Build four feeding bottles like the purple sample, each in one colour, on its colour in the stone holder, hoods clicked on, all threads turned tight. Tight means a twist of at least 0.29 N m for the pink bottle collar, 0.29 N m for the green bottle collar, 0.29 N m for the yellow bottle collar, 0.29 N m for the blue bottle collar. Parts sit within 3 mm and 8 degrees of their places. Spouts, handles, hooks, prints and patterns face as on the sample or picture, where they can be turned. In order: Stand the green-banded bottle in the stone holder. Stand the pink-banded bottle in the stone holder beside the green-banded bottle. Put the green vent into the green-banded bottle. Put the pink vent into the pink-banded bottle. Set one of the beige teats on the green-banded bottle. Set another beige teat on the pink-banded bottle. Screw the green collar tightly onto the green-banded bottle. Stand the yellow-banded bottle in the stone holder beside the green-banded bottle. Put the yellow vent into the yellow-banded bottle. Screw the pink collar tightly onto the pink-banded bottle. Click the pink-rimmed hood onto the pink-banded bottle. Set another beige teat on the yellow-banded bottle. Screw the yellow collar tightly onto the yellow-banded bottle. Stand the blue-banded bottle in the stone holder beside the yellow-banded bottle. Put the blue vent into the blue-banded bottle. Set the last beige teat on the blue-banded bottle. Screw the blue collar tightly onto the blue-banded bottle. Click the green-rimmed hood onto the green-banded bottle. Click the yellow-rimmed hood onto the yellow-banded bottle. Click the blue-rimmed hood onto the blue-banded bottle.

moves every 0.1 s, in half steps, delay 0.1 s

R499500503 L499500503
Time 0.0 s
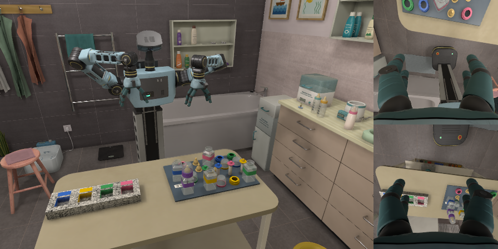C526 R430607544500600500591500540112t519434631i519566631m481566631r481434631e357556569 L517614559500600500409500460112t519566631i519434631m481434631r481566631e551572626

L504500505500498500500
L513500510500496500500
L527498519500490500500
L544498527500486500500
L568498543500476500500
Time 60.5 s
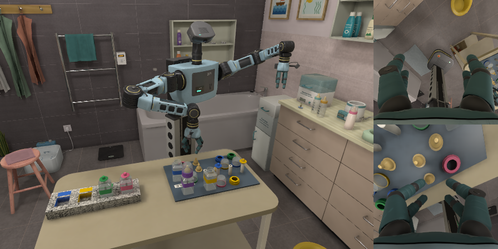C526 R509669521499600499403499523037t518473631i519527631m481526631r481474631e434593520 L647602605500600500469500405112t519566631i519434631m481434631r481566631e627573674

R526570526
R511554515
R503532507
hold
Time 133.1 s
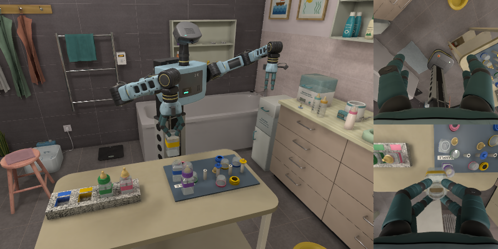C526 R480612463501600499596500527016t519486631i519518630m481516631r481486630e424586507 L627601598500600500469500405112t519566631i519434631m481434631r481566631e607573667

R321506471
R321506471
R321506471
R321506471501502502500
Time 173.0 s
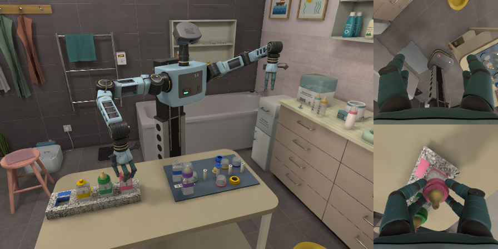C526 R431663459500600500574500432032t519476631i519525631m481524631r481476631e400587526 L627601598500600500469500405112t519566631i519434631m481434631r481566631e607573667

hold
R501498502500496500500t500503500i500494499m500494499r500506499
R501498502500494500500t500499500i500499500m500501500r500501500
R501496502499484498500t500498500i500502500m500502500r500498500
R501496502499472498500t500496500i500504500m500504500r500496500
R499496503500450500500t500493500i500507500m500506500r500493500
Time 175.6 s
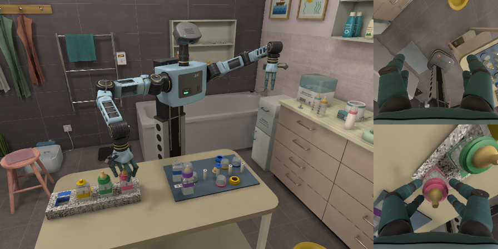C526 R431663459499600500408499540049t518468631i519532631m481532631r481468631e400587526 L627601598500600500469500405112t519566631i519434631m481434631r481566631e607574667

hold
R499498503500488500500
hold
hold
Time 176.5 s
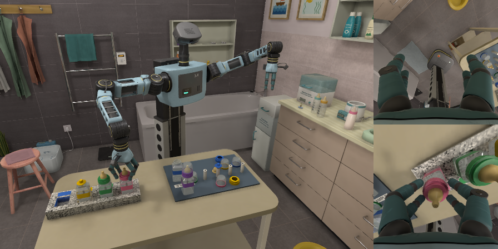C526 R431663459500600500402500518043t518471631i519530631m481529631r481470631e400587527 L627601598500600500469500405112t519566631i519434631m481434631r481566631e607574667

R501500502498534501500t500505500i500495500m500495500r500505500
R501500502498552501500t501500500i500499500m500495500r500505500
R499500503500576500500t500501500i500497500m500498500r500502500
R498500501500594500500t500505499i500492498m500493498r500507498e499508498
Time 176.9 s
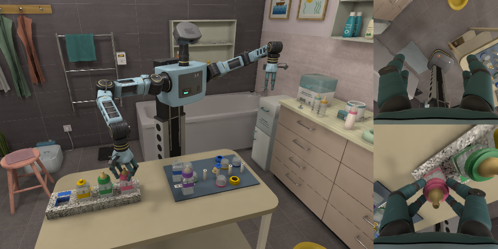C526 R431663459500600500406500533037t519474631i519527631m481526631r481474631e400587527 L627601598500600500469500405112t519566631i519434631m481434631r481566631e607573667

R498500501500610500500t500509498i500487497m500488497r500512497
R498500501500620500500i500487496m500487496r500514496
R499500503500618500500t500508498
R499500503500610500500
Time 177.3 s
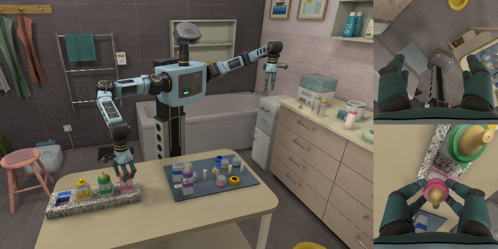C526 R431663459500600500437500578033t519476631i519525631m481524631r481475631e400588526 L627601598500600500469500405112t519566631i519434631m481434631r481566631e607574667

R499498503500592500500m500489497
R499498503500570500500
R499498503500544500500
hold
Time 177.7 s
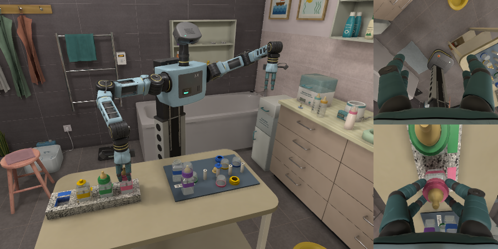C526 R431663459500600500486500599033t519476631i519525631m481524631r481476631e400588526 L627601598500600500469500405112t519566631i519434631m481434631r481566631e607574667

Rt500505499i500492498m500493498r500508498
hold
hold
hold
R499500503500512500500
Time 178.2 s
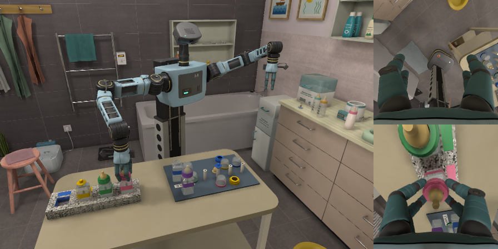C526 R431663459500600500495500600034t519476631i519525631m481524631r481475631e400588526 L627601598500600500469500405112t519566631i519434631m481434631r481566631e607574667

R499500503500528500500
R499500503500550500500
R499498503500570500500
R499500503500584500500
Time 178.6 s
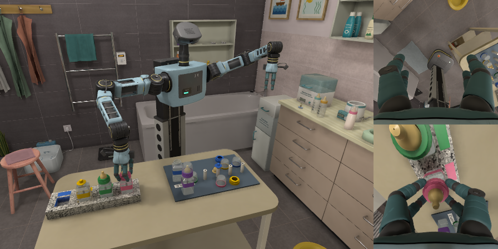C526 R431663459500600500512500599034t519476631i519525631m481524631r481475631e400587526 L627601598500600500469500405112t519566631i519434631m481434631r481566631e607574667

R499500503500592500500
R499500503500584500500
R499500503500568500500t499506498i501491498m501491498r501510497
R499500503500544500500t499507498i501489497m501489497r501511497
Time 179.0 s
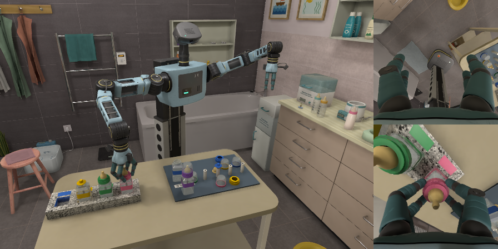C526 R431664459500600500555500584033t519476631i519525631m481525631r481476631e400587526 L627601598500600500469500405112t519566631i519434631m481434631r481566631e607574667

Rt500508498i501488497m501488497r501512497
Ri501488497m501488497
Ri501489497m501488497r501511497
Ri501489497m501488497r501511497
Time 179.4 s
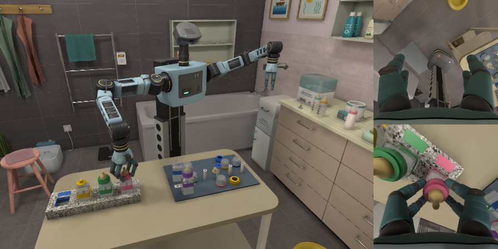C526 R431664459500600500565500576033t519476631i519524630m481524631r481476631e400587526 L627601598500600500469500405112t519566631i519434631m481434631r481566631e607574667

R499498503
R499498503500510500500
R499498503500518500500
R499498503500528500500
R499498503500534500500
R499498503500532500500
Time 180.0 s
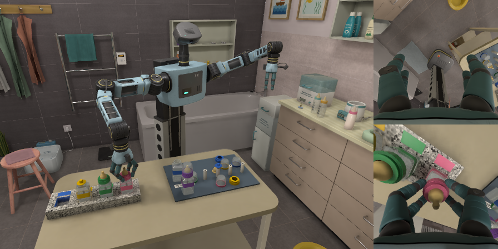C526 R431664459500600500571500571032t519476631i519524630m481525631r481477631e400587526 L627601598500600500469500405112t519566631i519434631m481434631r481566631e607574667

R499498503500524500500
hold
hold
hold
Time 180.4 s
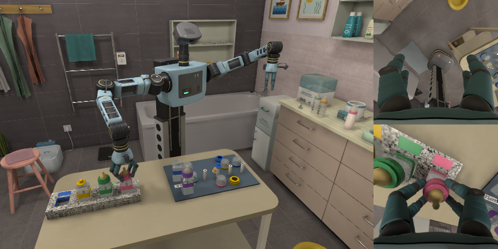C526 R431664459500600500577500564032t519476631i519524630m481525631r481477631e400587526 L627601598500600500469500405112t519566631i519434631m481434631r481566631e607574667

hold
Rt500504499i500495499m500493499r500505499
R499496503t500499500i500501500m500499500r500501500
R499494503t500498500i500502500m500502500r500498500
R499490503t500496500i500504500m500504500r500496500e497510499
R499482503t500494500i500506500m500506500r500492500e498508501
R501474502i500507500r500492500
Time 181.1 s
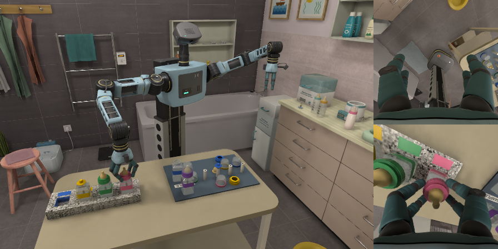C526 R431663459500600500578500562038t518473631i519527631m481527631r481475631e400587527 L627601598500600500469500405112t519566631i519434631m481434631r481566631e607574667

R503462503i500505500r500495500
R508448503i500502500
R515428505500502500500
R528412505
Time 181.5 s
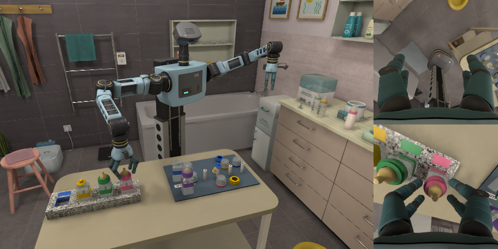C526 R431658460500600500579500561048t518468631i519532631m481532631r481468631e399587527 L627601598500600500469500405112t519566631i519434631m481434631r481566631e607573667

R555402512500504500500
R585406516500508500500
R620428521500510500500
R645454526500512500500
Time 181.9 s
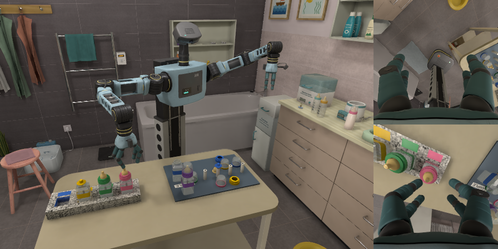C526 R438644461500600500580500560048t518468631i519532631m481532631r481468631e400587527 L627601598500600500469500405112t519566631i519434631m481434631r481566631e607573667

R661484528500514500500
R668502529502514499500
R669514531502514499500
R670518533502514499500
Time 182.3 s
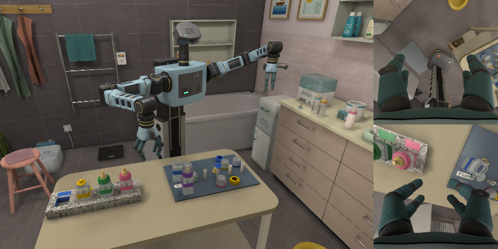C526 R462639464499600500584500554048t518468631i519532631m481532631r481468631e408590518 L627601598500600500469500405112t519566631i519434631m481434631r481566631e607573667

R670520533500514500500
R670520533499514498500
R671520530499514498500e627528446
R669522531499514498500
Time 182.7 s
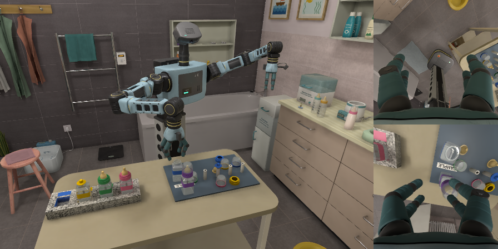C526 R489642468499600501588501547048t518468631i519532631m481532631r481468631e424597507 L627601598500600500469500405112t519566631i519434631m481434631r481566631e607573667

R669524531499514498500
R665532531497512499500
R658552529497512499500
R643576526497512499500
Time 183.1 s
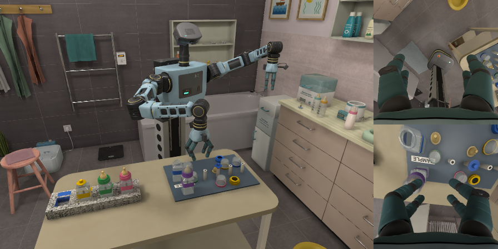C526 R516646473499600501592501540048t518468631i519532631m481532631r481468631e446601500 L627601598500600500469500405112t519566631i519434631m481434631r481566631e607574667

R615600521499510498500
R585614516
R552614511
R528604505
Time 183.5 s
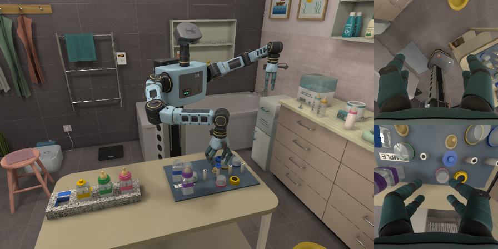C526 R537660476498600501594501535048t518468631i519532631m481532631r481468631e465606501 L627602598500600500469500405112t519566631i519434631m481434631r481566631e607574667

R512582502
R502558499
R498534501499502498500
hold
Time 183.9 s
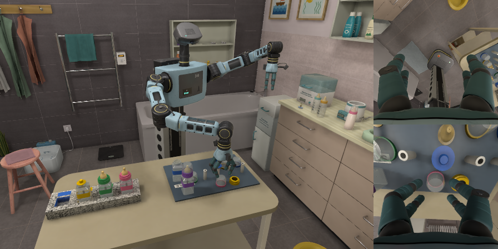C526 R541674477499600501594501534048t518468631i519532631m481532631r481468631e470611504 L627602598500600500469500405112t519566631i519434631m481434631r481566631e607574667

hold
hold
hold
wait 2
R497500499
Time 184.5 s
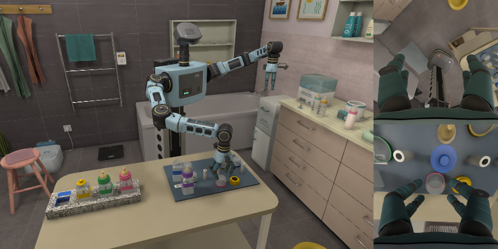C526 R541676477500600501594500534048t518468631i519532631m481532631r481468631e470612504 L627602598500600500469500405112t519566631i519434631m481434631r481566631e607574667

R495500498
hold
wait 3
R498506501497498499500t500502500i500497500m500496500r500504500
R499514503t500506499i500491499m500491498r500509499
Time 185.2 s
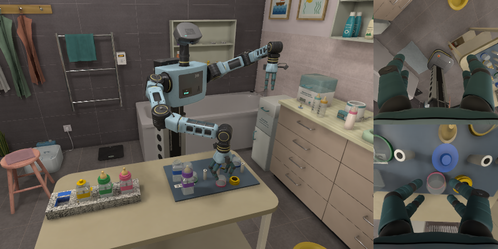C526 R541676477500600501594500534048t518468631i519532631m481532631r481468631e470612504 L627602598500600500469500405112t519566631i519434631m481434631r481566631e607574667

R499528503t500500501i500499500m500499500r500501500
R499538503m500502500r500498500
R498542501t500497501
R498536501t500499500
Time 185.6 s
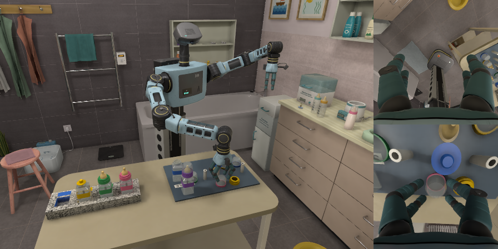C526 R541680477500600500594500534043t518470631i519529630m481529631r481471631e470614504 L627602598500600500469500405112t519566631i519434631m481434631r481566631e607574667

R497528499
R498520501
hold
hold
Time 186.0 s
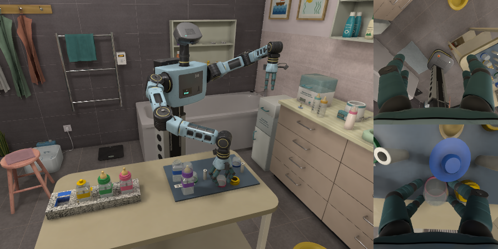C526 R541685477500600500594500534046t518469631i519531631m481530631r481469631e471616505 L627602598500600500469500405112t519566631i519434631m481434631r481566631e607574667

hold
hold
Rt500505499i500496500m500495500r500504500
hold
Rt500505500i500496500r500504500
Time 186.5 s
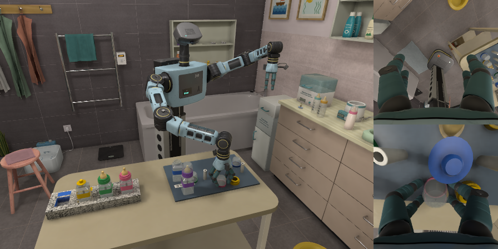C526 R541686477500600500594500534044t518470631i519530631m481530631r481470631e471616506 L627602598500600500469500405112t519566631i519434631m481434631r481566631e607574667

Rt500504500i500496500m500495500r500504500
Rt500504500i500496500m500495500r500504500
Rt500504500i500496500r500504500
Rt500499500i500496500m500501500r500504500
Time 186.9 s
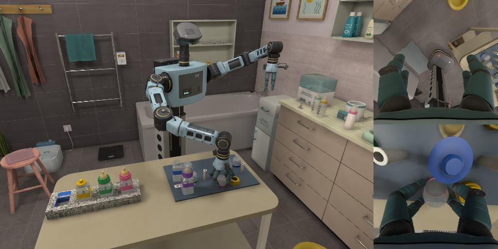C526 R541686477500600500594500534034t518475631i519525631m481524631r481475631e471616506 L627602598500600500469500405112t519566631i519434631m481434631r481566631e607574667

Rt500502499m500496499
Rt500507498i500490497m500488497r500510497
Rt500512497i500483495m500481494r500517495
Rt500513496i500481493m500480493r500519493
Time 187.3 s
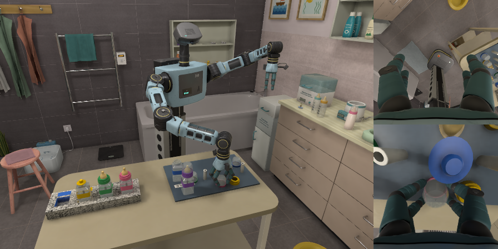C526 R541686477500600500594500534031t519476630i519524631m481523631r481476631e471616506 L627602598500600500469500405112t519566631i519434631m481434631r481566631e607574667

R496490502i500482494
R496480502
R496460502t500511497r500517494
R496440500
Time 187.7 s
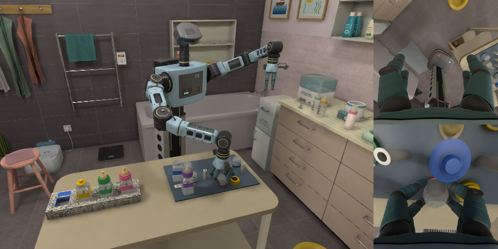C526 R541684477500600500594500534028t519478630i519522630m481522631r481478630e471616505 L627602598500600500469500405112t519566631i519434631m481434631r481566631e607574667

R493414499
R484390498
R472362496
R454344493
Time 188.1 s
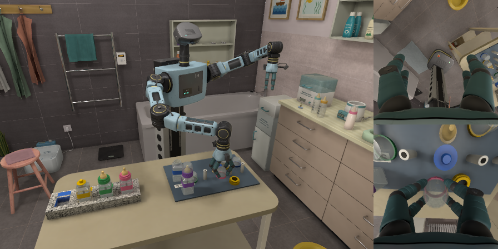C526 R540671476500600499594500534028t519478630i519522630m481522631r481478630e468611503 L627602598500600500469500405112t519566631i519434631m481434631r481566631e607574667

R426344490500502500500
R399358486501504502500
R366392480
R340428476503504501500
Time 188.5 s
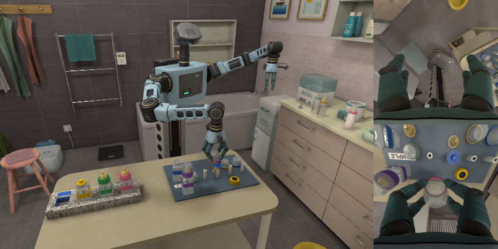C526 R529647475501600499594500533028t519478630i519522630m481522631r481478630e458603500 L627602598500600500469500405112t519566631i519434631m481434631r481566631e607574667

R323464472503504501500
R316488471503506501500
R313502472501506502500
R313506472501506502500
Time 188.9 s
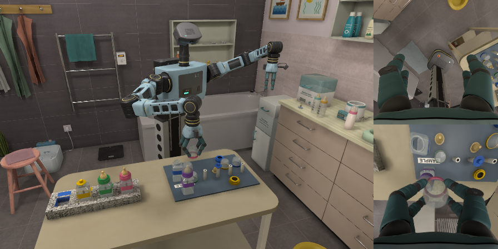C526 R502641470501600499595499531028t519478630i519522630m481522631r481478630e436599502 L627601598500600500469500405112t519566631i519434631m481434631r481566631e607574667

R313506472
R313506472501504502500
R313506472501506502500
R315506474501506502500
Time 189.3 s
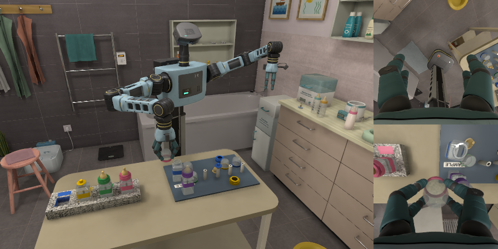C526 R473642466501600500596499529028t519478630i519522630m481522631r481478630e415594512 L627601598500600500469500405112t519566631i519434631m481434631r481566631e607574667

R324506474501506502500
R337508478
R360510481499504503500
R383510484
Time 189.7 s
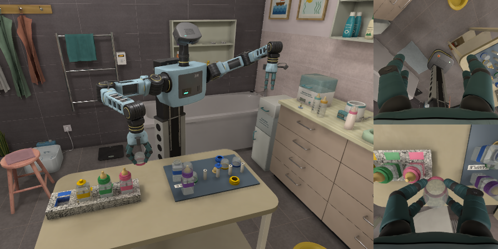C526 R446644462501600500597499526028t519478630i519522630m481522631r481478630e402588524 L627601598500600500469500405112t519566631i519434631m481434631r481566631e607574667

R415512488
R442514492
R469510498500502500500
R485506500
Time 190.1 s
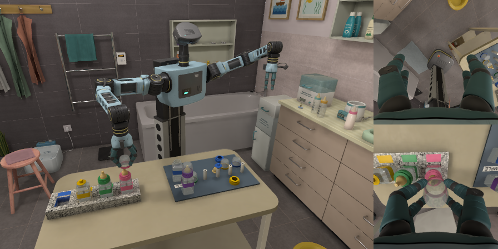C526 R432646460500600500597500525028t519478630i519522630m481522631r481478630e399585528 L627601598500600500469500405112t519566631i519434631m481434631r481566631e607574667

hold
hold
R499498503
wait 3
R502498504
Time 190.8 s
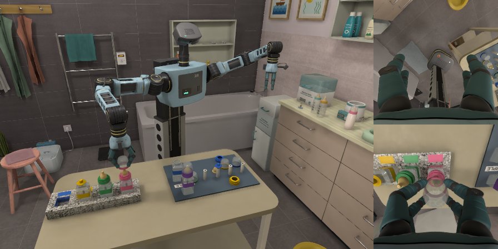C526 R431647459500600500597500524028t519478630i519522630m481522631r481478630e399585529 L627601598500600500469500405112t519566631i519434631m481434631r481566631e607574667

hold
R502498504
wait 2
R498510505493500499500
R497522508483500496500e484494524
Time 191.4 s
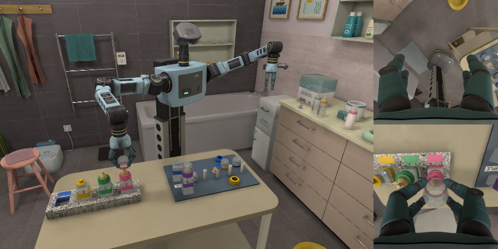C526 R431646460500600500597500524028t519478630i519522630m481522631r481478630e399585529 L627601598500600500469500405112t519566631i519434631m481434631r481566631e607574667

R495536513474500494500e473492544
R495542515468500490500e472486551
R496542517470500491500
R497534514475500493500
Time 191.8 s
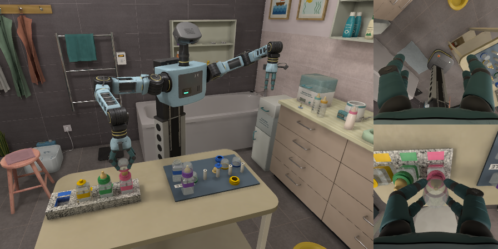C526 R431651460502599488597501524029t519478630i519522630m481522631r481478630e395584534 L627601598500600500469500405112t519566631i519434631m481434631r481566631e607573667

R499520507485500495500
R501510502
R504502494
R503500488
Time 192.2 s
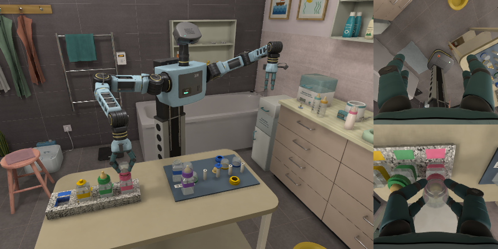C526 R431656461505597478597500524029t519478630i519522631m481522631r481478630e393582539 L627601598500600500469500405112t519566631i519434631m481434631r481566631e607574667

R503500486512500503500
R503502486525500507500
R502504490534500509500
R503506492537500510500
